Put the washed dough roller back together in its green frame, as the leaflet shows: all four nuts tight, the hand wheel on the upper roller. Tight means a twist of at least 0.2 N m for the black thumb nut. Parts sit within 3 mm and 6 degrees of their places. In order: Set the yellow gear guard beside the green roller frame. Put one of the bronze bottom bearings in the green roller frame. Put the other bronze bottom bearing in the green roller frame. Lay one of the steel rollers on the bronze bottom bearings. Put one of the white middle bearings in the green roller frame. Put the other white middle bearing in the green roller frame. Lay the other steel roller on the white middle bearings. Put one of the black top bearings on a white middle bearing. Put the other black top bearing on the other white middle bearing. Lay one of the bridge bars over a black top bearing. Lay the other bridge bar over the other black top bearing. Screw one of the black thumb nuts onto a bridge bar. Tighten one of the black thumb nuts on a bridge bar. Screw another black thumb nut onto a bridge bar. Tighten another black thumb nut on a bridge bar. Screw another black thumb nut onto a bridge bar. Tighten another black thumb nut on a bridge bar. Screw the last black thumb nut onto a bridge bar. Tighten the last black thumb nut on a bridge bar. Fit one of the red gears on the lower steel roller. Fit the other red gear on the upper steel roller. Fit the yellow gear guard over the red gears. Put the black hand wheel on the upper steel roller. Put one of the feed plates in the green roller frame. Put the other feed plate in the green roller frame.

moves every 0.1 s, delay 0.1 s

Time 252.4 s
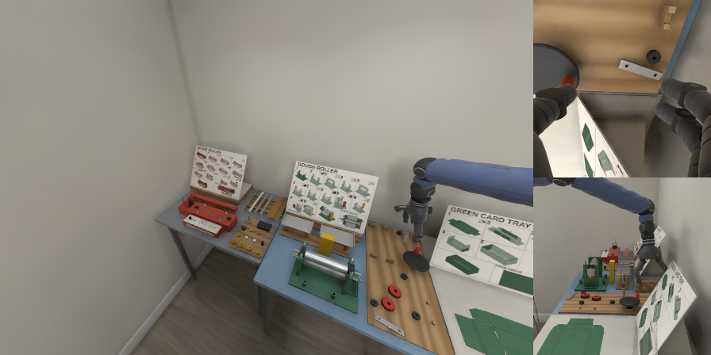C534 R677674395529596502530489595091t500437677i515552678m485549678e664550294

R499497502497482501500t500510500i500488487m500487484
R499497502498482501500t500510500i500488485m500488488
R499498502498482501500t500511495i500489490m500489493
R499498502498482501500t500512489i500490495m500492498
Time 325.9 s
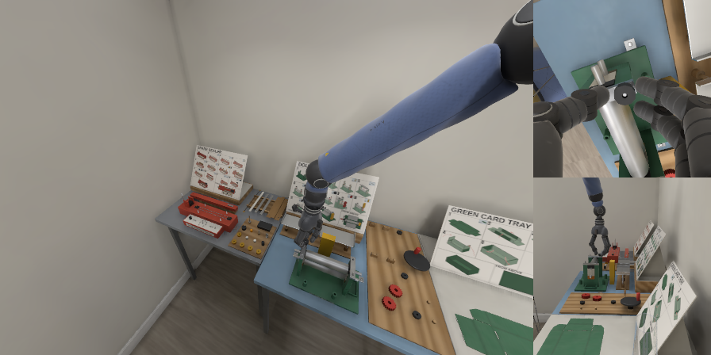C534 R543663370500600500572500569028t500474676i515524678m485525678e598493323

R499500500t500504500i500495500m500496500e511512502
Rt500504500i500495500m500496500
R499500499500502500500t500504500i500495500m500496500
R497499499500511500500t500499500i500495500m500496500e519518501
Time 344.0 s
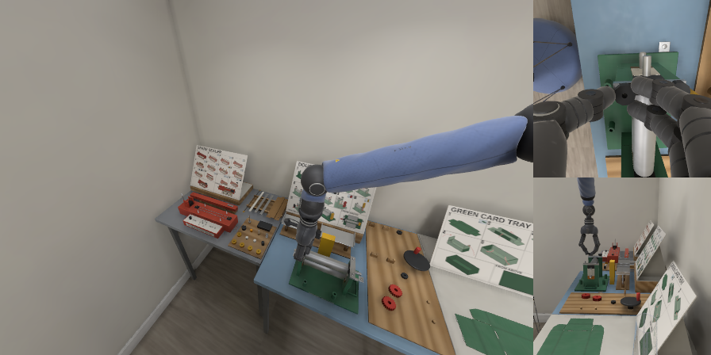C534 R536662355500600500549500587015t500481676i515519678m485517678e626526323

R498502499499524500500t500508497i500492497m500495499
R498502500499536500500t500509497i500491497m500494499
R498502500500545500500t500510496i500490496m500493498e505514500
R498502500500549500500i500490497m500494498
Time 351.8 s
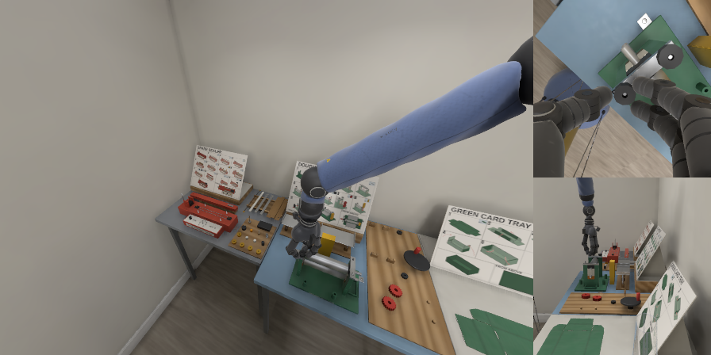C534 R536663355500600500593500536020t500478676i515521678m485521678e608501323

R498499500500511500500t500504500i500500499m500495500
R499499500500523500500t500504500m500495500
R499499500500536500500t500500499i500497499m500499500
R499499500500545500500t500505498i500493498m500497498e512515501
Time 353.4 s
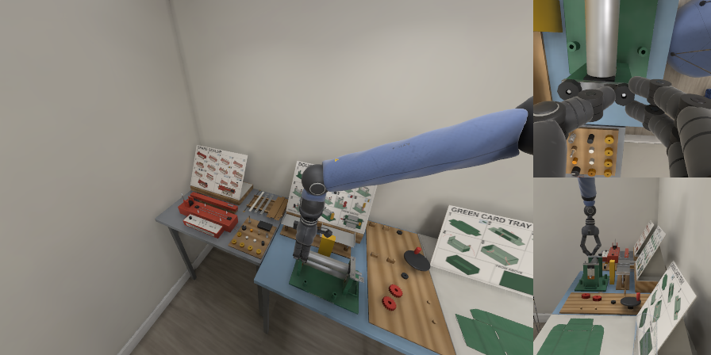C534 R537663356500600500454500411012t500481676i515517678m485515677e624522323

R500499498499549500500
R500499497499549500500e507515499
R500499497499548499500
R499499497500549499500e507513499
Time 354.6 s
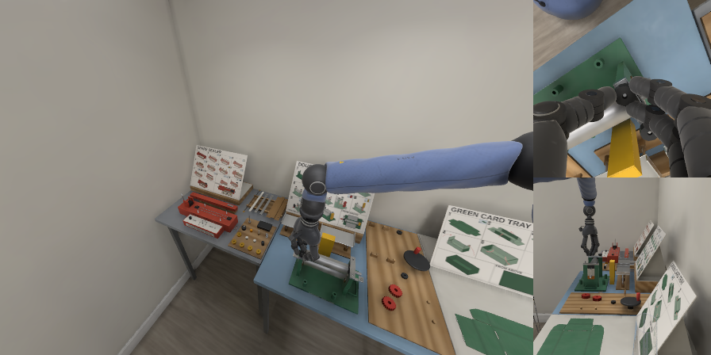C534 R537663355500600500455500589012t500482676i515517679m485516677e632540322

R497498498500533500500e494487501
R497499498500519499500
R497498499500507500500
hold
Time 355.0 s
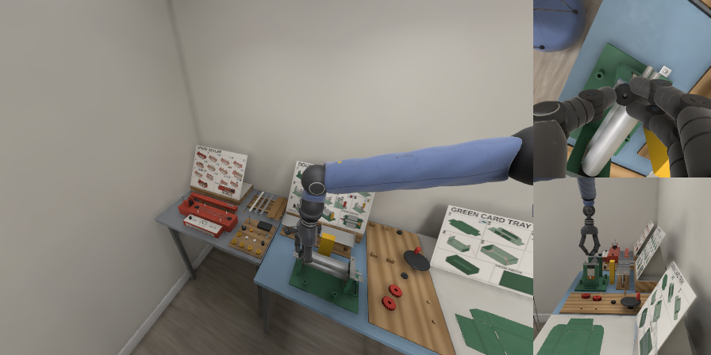C534 R537663355500600500495500600012t500482676i515517679m485516677e631537323

hold
Rt500507497i500493497m500495498
R498499499t500501500i500499500m500499500
Rt500499500i500501500m500501500
Rt500498500i500502500m500502500
Rt500497500i500503500m500504500
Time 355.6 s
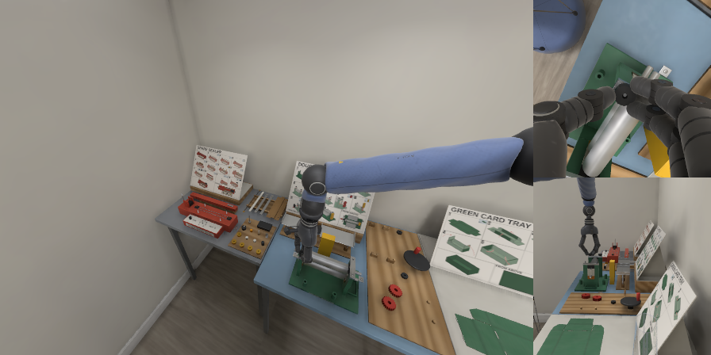C534 R537663355500600500495500600015t500480676i515519679m485517678e631538322

Rt500494500i500507500m500506500
Rt500495500i500507499m500507500
Ri500504499m500505500
Ri500500499m500502500
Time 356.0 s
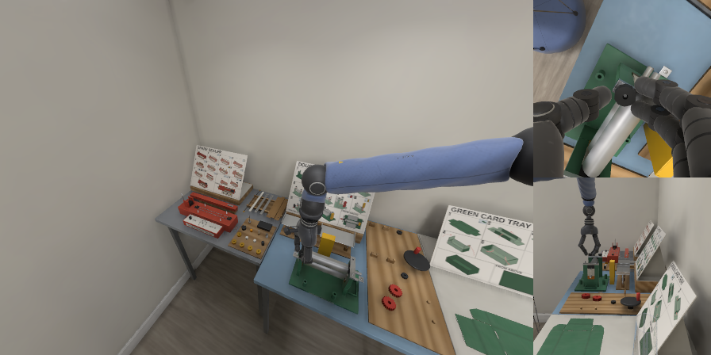C534 R537663355500600500494500600026t500475676i515525679m485523678e631538322

Ri500499500
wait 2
R498499499500496500500
R499499499500485500500
R499499500500473500500e498492500
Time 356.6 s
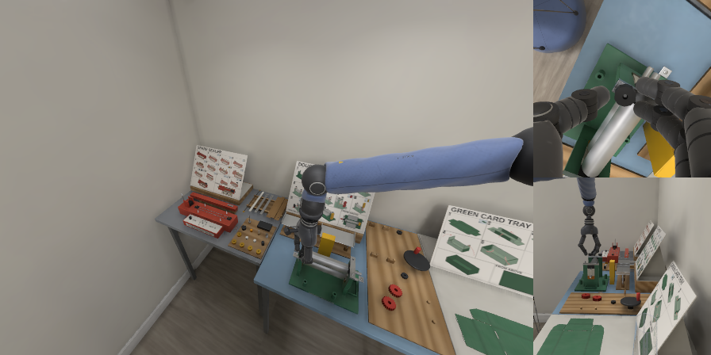C534 R537663355500600500492500600028t500474676i515525678m485525678e631538322

R500499500500461500500
R500499500500454500500
R499499500501452500500e495487500
R500499500501451500500
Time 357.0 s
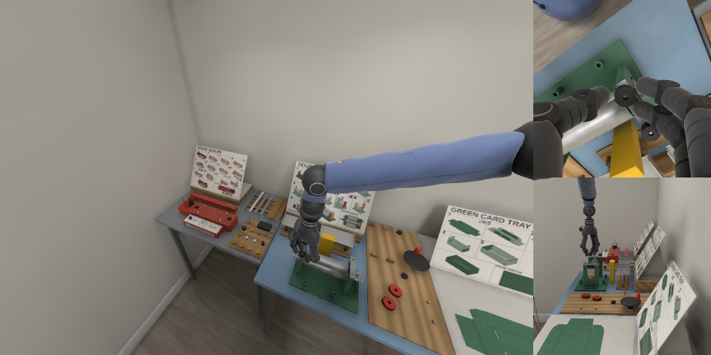C534 R537663355500600499442500581028t500474676i515525678m485525678e630534323

R499498500500451500500
R499499500500451500500e496488500
R499499501501451500500
R499498501501451500500e494486500
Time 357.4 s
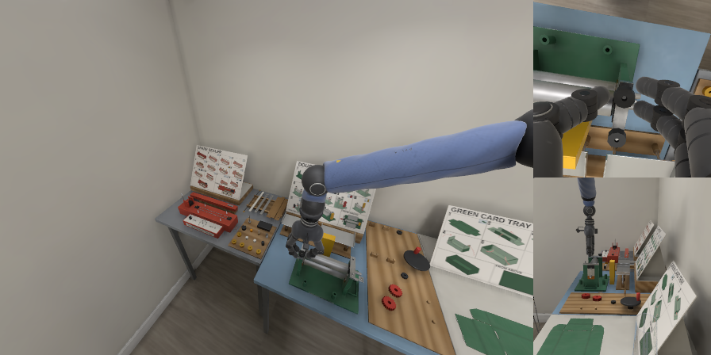C534 R537663356500600500402500522028t500474676i515525678m485525678e627528323

R499499500500451500500
R499498501500451500500e492486500
R498499501500452500500
R497499500500451500500e491486501
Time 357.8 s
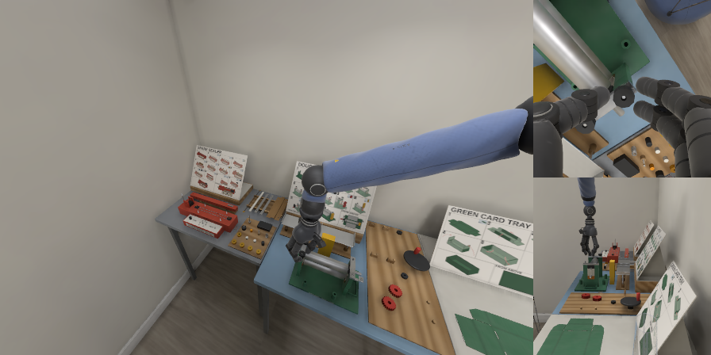C534 R537663356500600500413500450028t500474676i515525678m485525678e624521323

R498499500500451500500
R498499500501451501500e491487500
R498499500501451501500
R497498499500451500500
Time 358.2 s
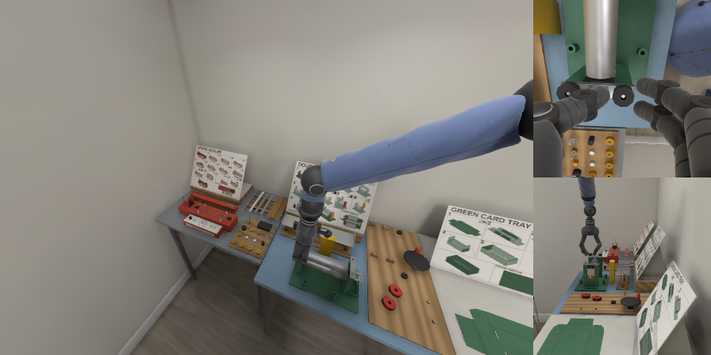C534 R537663356500600500469500405028t500474676i515525678m485525678e619515323

R498499499500451500500e488486501
R498498500501452500500
R498499499501451501500e489486499
R497499498500451501500
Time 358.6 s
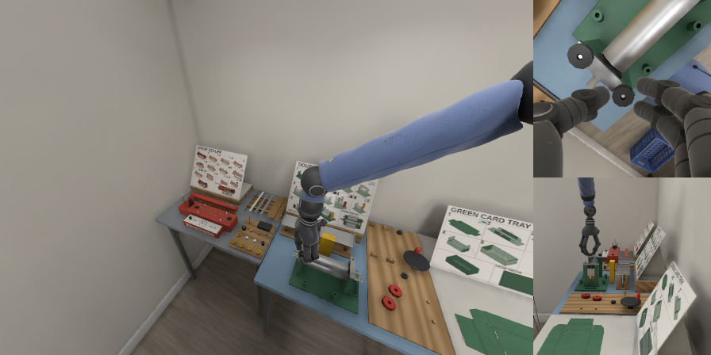C534 R537663356500600500541500409028t500474676i515525678m485525678e614508324

R498499498500451500500
R499498499501451500500e486487500
R498499499500451500500
R498498498500451500500e486486499
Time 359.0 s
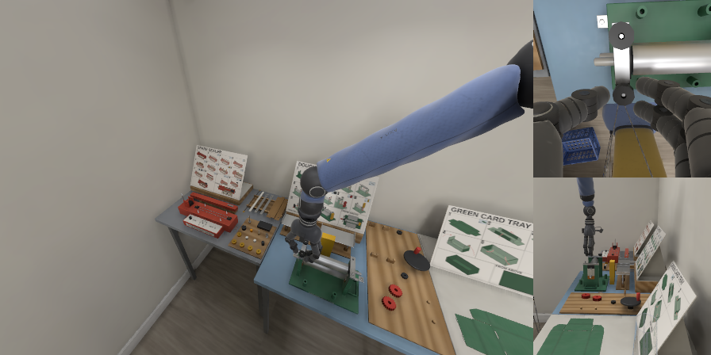C534 R536663356500600500595500469028t500474676i515525678m485525678e606500323

R499498498500453501500
R499499498500461501500e506504500
R499499499500472500500e519516501
R500500499500485500500
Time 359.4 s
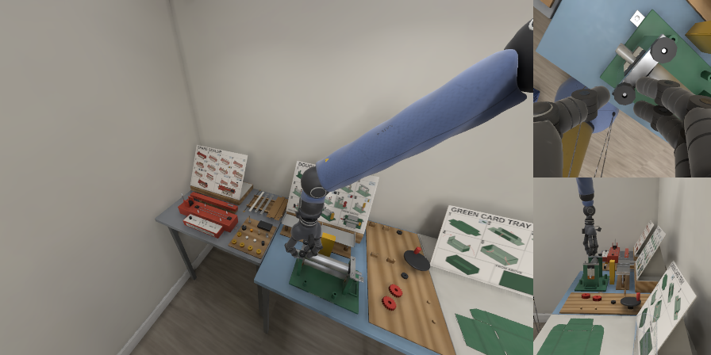C534 R536663356500600500595500532028t500474676i515525678m485525678e607500323

hold
hold
hold
hold
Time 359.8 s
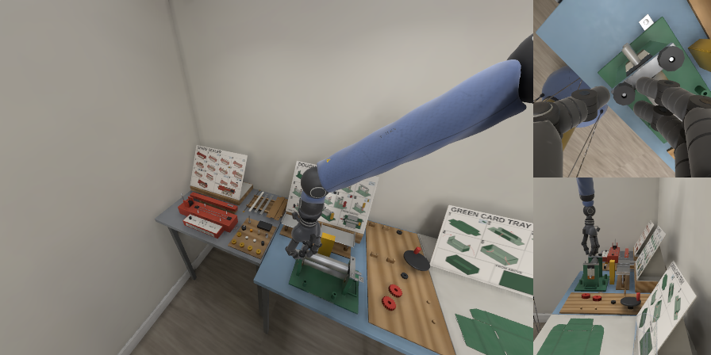C534 R536663355500600500592500539028t500474676i515525678m485525678e607500323

Rt500504500i500495500m500496500
hold
Rt500504500i500495500m500496500
Rt500504500i500495500m500496500
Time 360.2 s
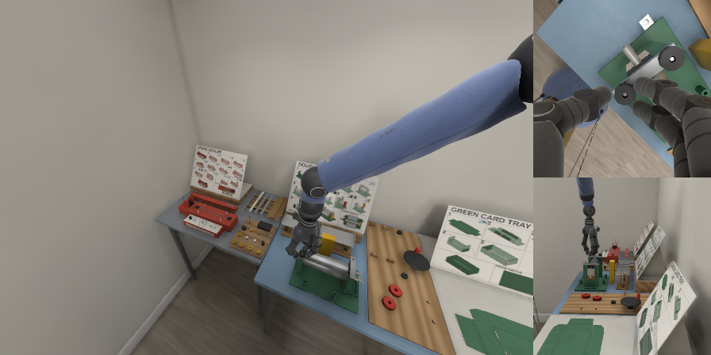C534 R536663355500600500592500539022t500477676i515522678m485522678e607500323

Rt500504500i500495500m500496500
Rt500499500i500500499m500496500
Ri500501499m500496500
Rm500496500
Rm500495500
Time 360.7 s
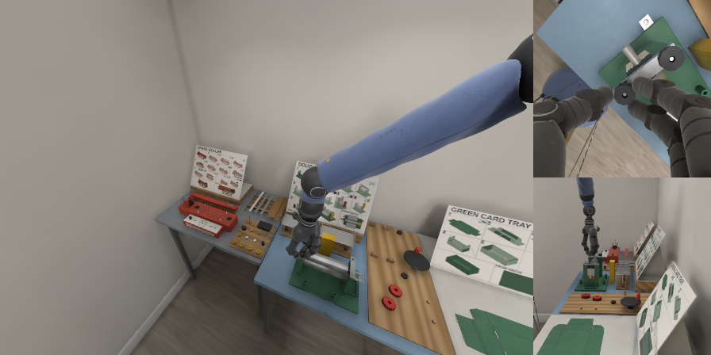C534 R536663355500600500592500539018t500478676i515521678m485516678e607500323

Rm500495500
Rm500494500
Rm500494499
Rm500493499
Rt500503499i500498499m500495498
Rt500508497i500494498m500492496
Rt500513495i500491497m500488494
Ri500491497
R498498500m500488495
R498498500500502500500
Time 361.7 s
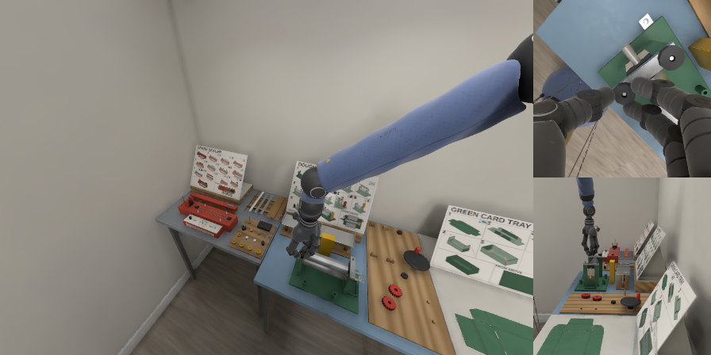C534 R536663355500600499592500539012t500480675i515519677m485512678e607500323

R498498500500512500500t500511496i500491497
R498498501500525500500
R498498501500538500500
R498498501500546499500
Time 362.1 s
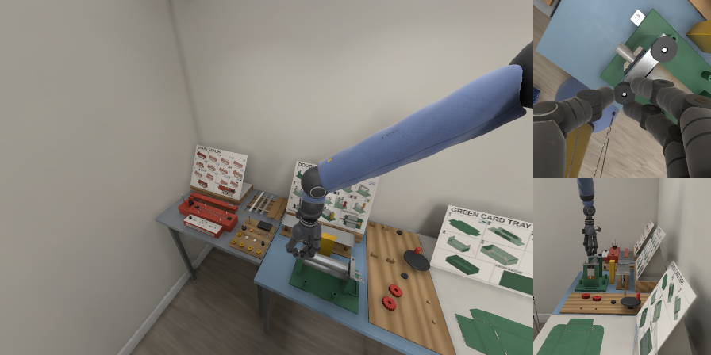C534 R536663355500600499600500506012t500480676i515518677m485512678e611504323

R498498502500549499500e513516501
R499498502500550499500
R499498501500550499500e513516500
R500498501500549499500
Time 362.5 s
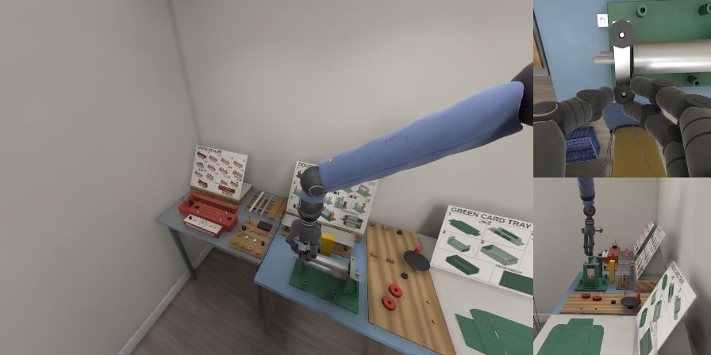C534 R536663356500600500577500436012t500480676i515518677m485511678e616511324

R501498501500550500500e513516499
R501498501500550500500m500490496
R501498500500549499500
R501498500500549499500e511515499
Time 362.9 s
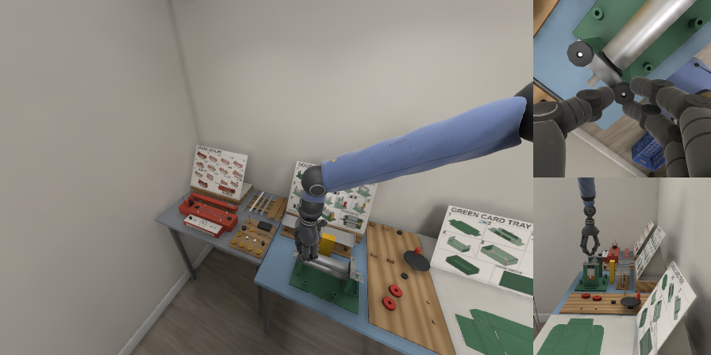C534 R536663356499600500514500401012t500480676i515518677m485512678e622518323

R502498499499550499500
R502498498499550499500e509515499
R501498498499550499500
R501498497500550499500e509515499
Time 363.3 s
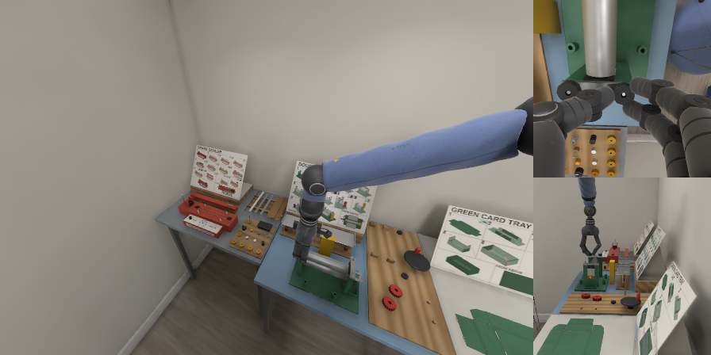C534 R537663356500600500450500413012t500480676i515518677m485512678e625523323

R501498497500549499500
R501498496499548499500e508514499
R501498496499548500500e508513498
R500498496499547500500e508513498
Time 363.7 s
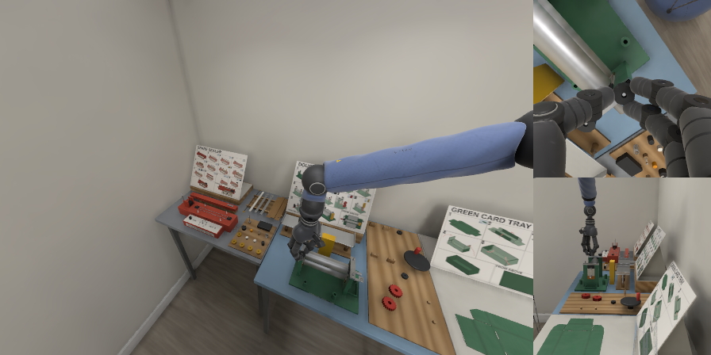C534 R537663356500600500405500469012t500480676i515518677m485512678e628529322

R499498495499548499500e507513499
R499498495499548499500e504514500
R498498495499547499500e507515499
R498498495499547500500e505516499
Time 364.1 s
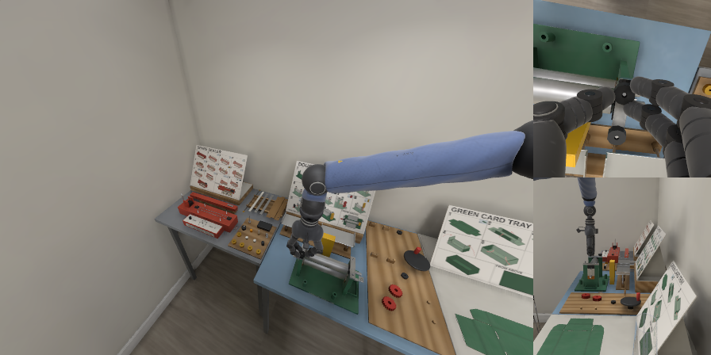C534 R537663356500600500408500539012t500481676i515519677m485512679e630534322

R497498496499547500500e505514499
R496498496500547500500e505513499
R496498496500548500500e504513499
R496498497499544500500e501504500
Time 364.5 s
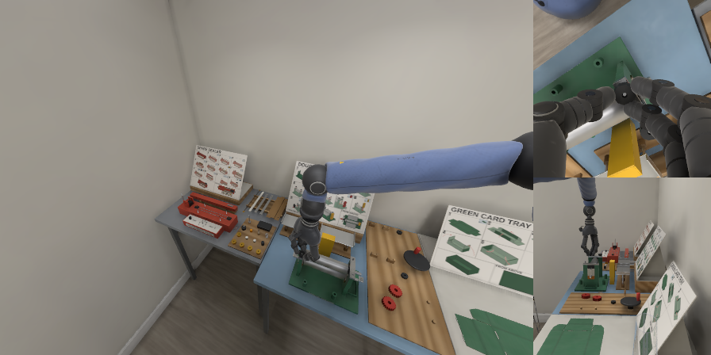C534 R537663355500600500456500590012t500481676i515519677m485513679e632540322

R496498498499535500500e496490501
R496498498500524500500e495489501
R496498498500512500500
hold
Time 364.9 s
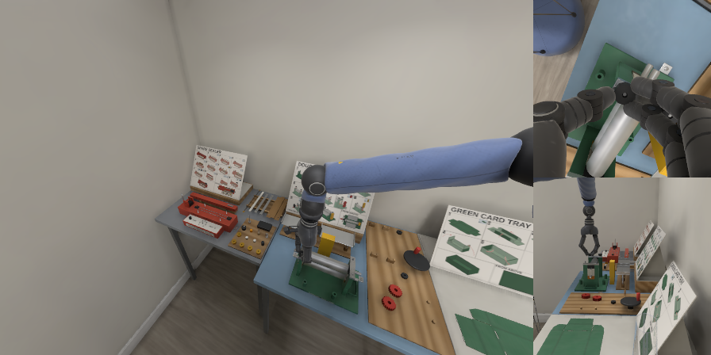C534 R537663355500600500501500600012t500481676i515519677m485512679e631538322

hold
Rt500509497i500493498m500491497
Rt500503499i500497499m500497499
Rt500499500i500501500m500501500
Rt500498500i500502500m500502500
Rt500497500i500503500m500503500
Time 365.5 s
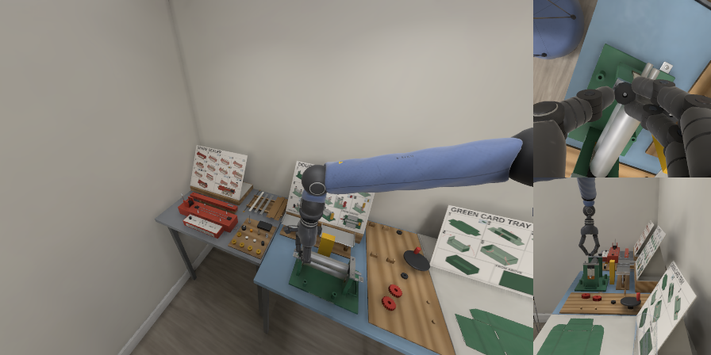C534 R537663355500600500503500600015t500479676i515520678m485514679e631538322

Rt500496500i500504500m500503500
Rt500496500i500505500m500512499
Ri500503500m500512498
Ri500501500m500511498
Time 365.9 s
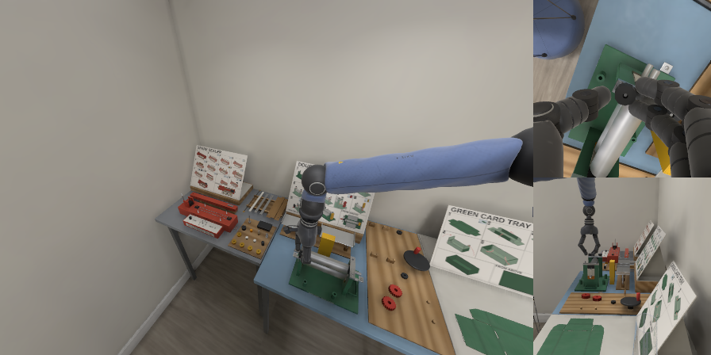C534 R537663355500600500502500600027t500475676i515525678m485524678e631538322

Ri500499500m500502500
Rm500498501
Rt500499501
R499499499500498500500
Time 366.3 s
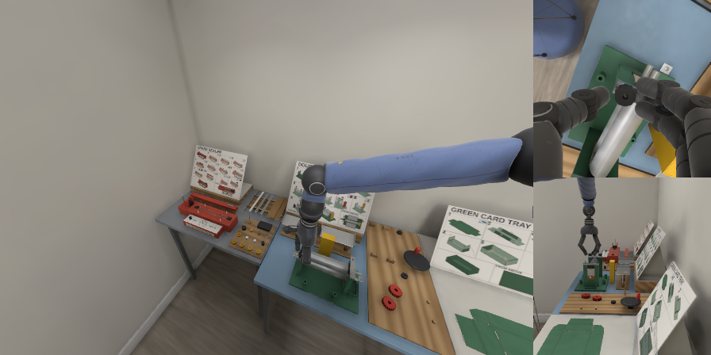C534 R537663355500600500502500600028t500474676i515525678m485526678e631538322

R499499499500489500500
R499499500500478500500
R499499500500465500500e497490500
R500499500500456500500
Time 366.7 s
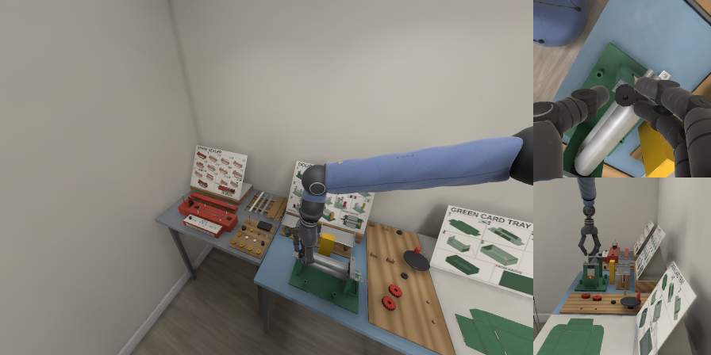C534 R537663355500600500471500596029t500473677i515525678m485525678e630536323

R500498500501452500500
R500499500501452500500e496489500
R500499500500451500500
R499498501500451500500e495487500
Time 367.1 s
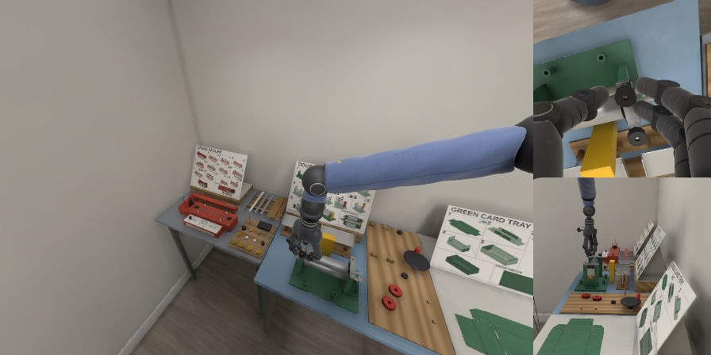C534 R537663355500600500420500560029t500473677i515525678m485525678e629532323

R499499500500450500500
R498498500501451500500e494486500
R499499500501451500500
R499499501500451500500e492487501
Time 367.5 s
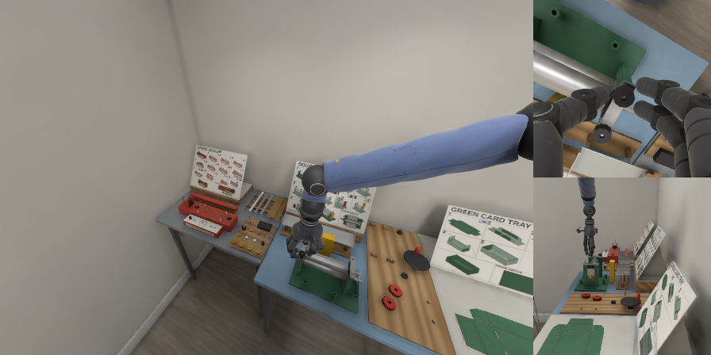C534 R537663356500600500402500480029t500473677i515525678m485525678e625524323

R498499501500451500500
R498499501500451501500e493486500
R498499500500451501500
R497498501501452500500
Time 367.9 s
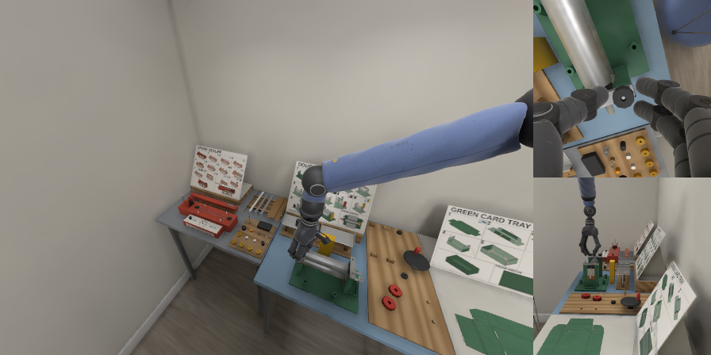C534 R538663356500600499433500425029t500473677i515525678m485525678e622519323

R493498503501450501500t500502499e489486501
R488498504501449502500e487485501
R483498504501448502500e488485501
R477497503500447503500e487488502
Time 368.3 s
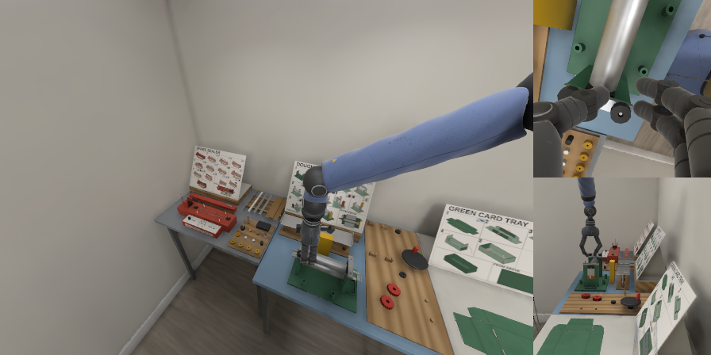C534 R540663357502600499496500400027t500475676i515525678m485525678e616512324

R488499500500447501500e490487500
R498498498501448501500e495486497
R503498497501450502500
R502499498500451501500e491488499
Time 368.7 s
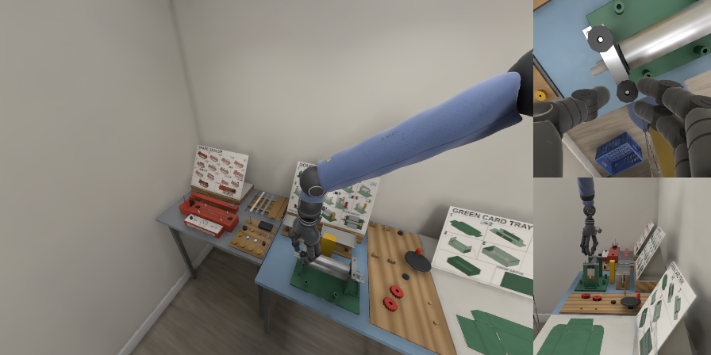C534 R537663356500600500574500433028t500475676i515525678m485525678e612504323

R500499499500450501500
R497499499500450500500e485485500
R497499498500451500500
R497498498500451500500e485486499
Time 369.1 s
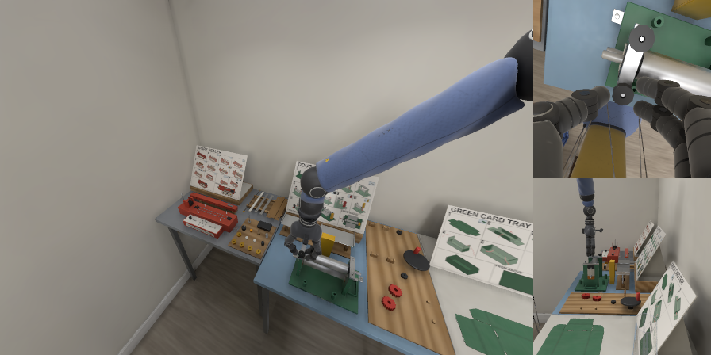C534 R536663356500600500600500491028t500475676i515525678m485525678e605499323

R499499498500456501500e495494499
R500498499501464501500e512508499
R501499498501476500500e518516501
R500500499500490500500
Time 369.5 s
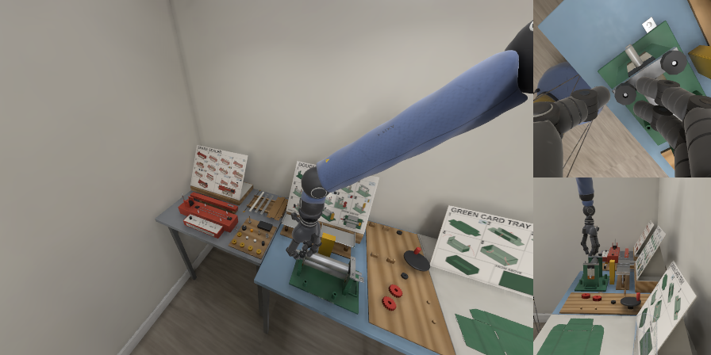C534 R537663355500600500585500552028t500475676i515525678m485525678e606498323

hold
hold
hold
hold
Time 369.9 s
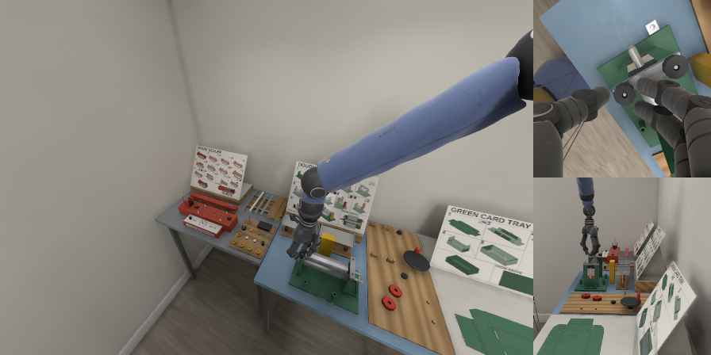C534 R536663355500600500584500553028t500475676i515525678m485525678e606499323

Rt500503500i500496500m500496500
R499500499t500504500i500495500m500495500
Rm500495500
R498500500500502500500t500504500i500495500m500495500
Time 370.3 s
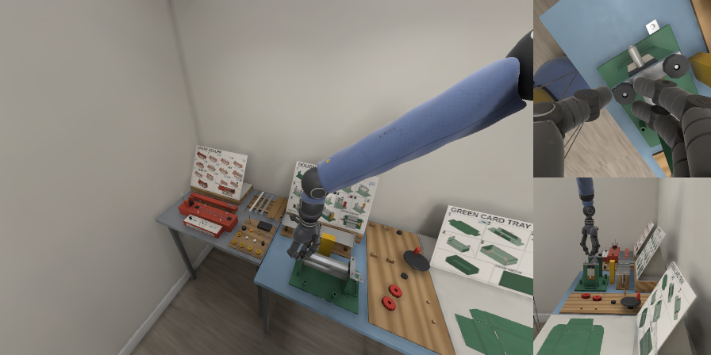C534 R536663355500600500585500553020t500478676i515521678m485521678e606499323

R498499500500511500500t500504500i500501500m500495500
R498499500500523500500t500504501i500501500m500495500
R499499500500536499500t500499501i500499500m500499500
R499499500500545499500t500506497i500492497m500493497e512515501
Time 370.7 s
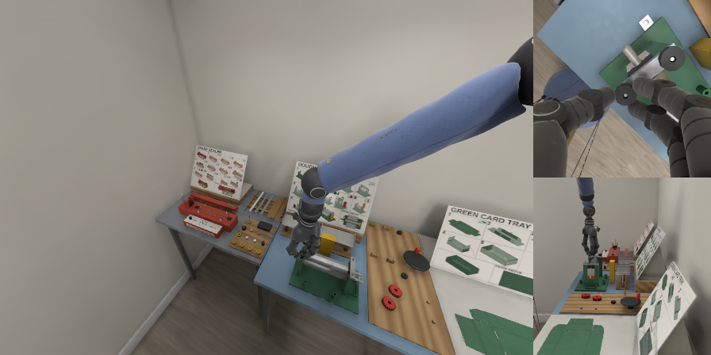C534 R536663356500600500595500532016t500481677i515521678m485518679e608501323

R499500501500549500500t500515493i500485495m500488495
R499500501499548500500t500522489i500482493m500484493
R499499501499549499500t500521490m500486494e512516501
R500499501500550499500m500486494
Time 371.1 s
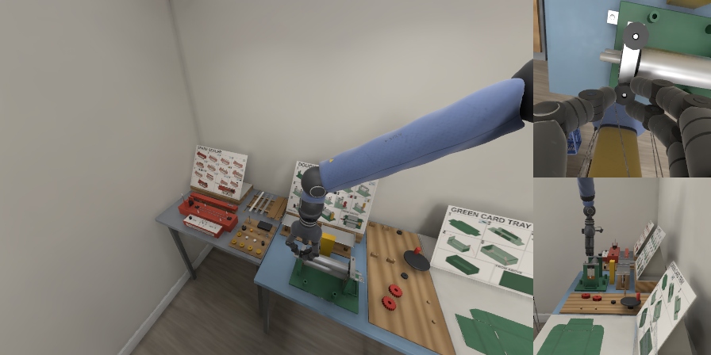C534 R536663356499600499592500461012t500482676i515518677m485514677e614508323

R500498500500549499500
R501498500500549499500e512515500
R501499500500549499500m500487495
R501498499500549499500e512515499
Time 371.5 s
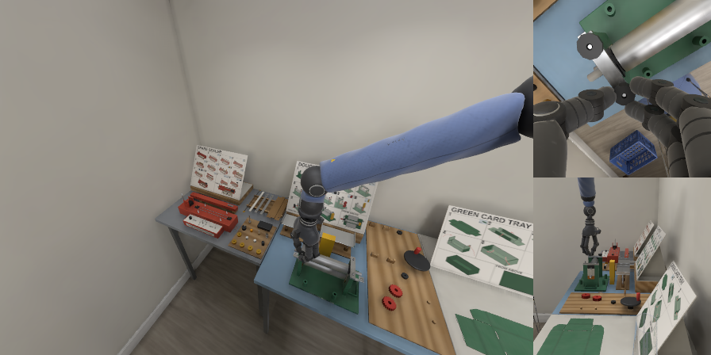C534 R536663356500600500542500409012t500482676i515518677m485514677e619515323

R501498499499549500500
R502499499499549500500e512515498
R501498498500549499500
R501498497500549499500
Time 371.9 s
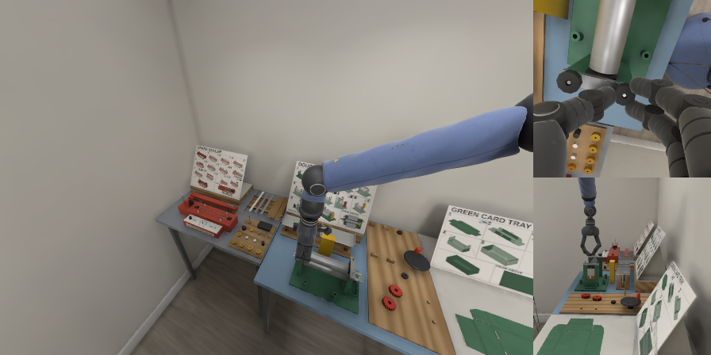C534 R537663357500600500462500408011t500482676i515517677m485515677e624522323

R501499497499549499500e509515499
R501498497499549500500
R500498496499549499500e508514499
R500499496499549499500e508513499
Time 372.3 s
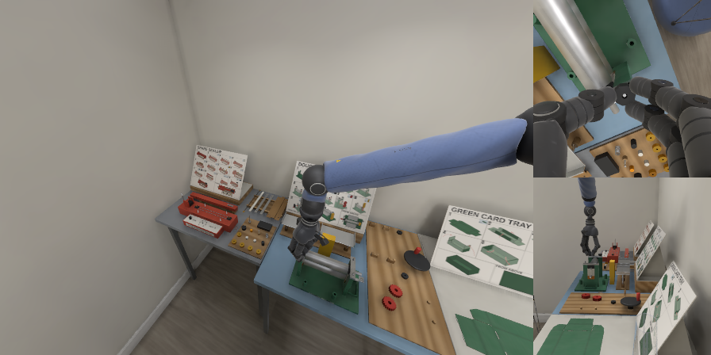C534 R537663356499600500414500449011t500482676i515517677m485515678e627527322

R499498496499549499500e508514499
R499498496500549499500e507515499
R498498496500549499500e507513499
R498498496499549500500e505513499
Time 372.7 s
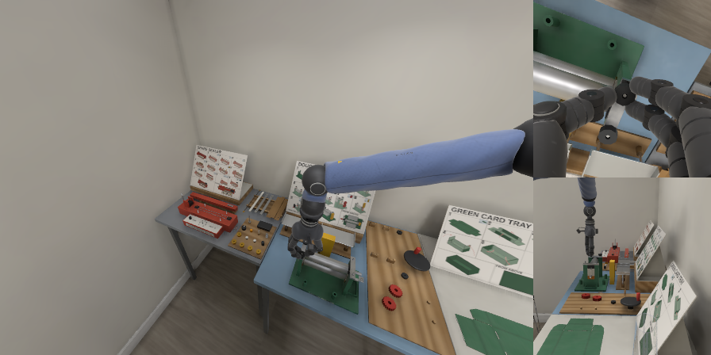C534 R537663356500600500402500520011t500482676i515517677m485515678e630533322

R498498496499548500500
R497498497499545500500i500485495m500485494
R497498497499541500500e496495501
R497499497500536500500e494486501
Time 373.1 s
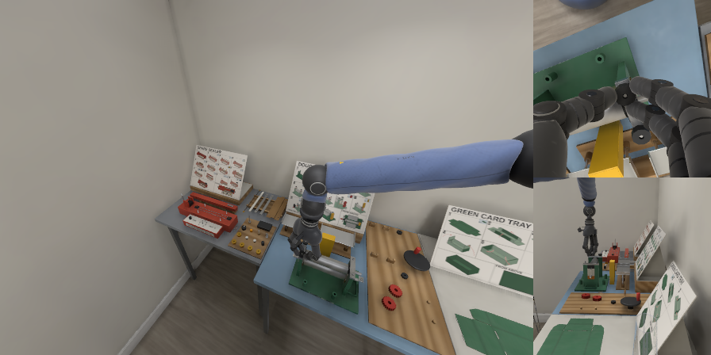C534 R537663355500600500444500583012t500482676i515518678m485516678e631537322

R497499498500531499500
R497498499499524500500
R497499499499519500500i500484494m500482493
R498499499500512500500
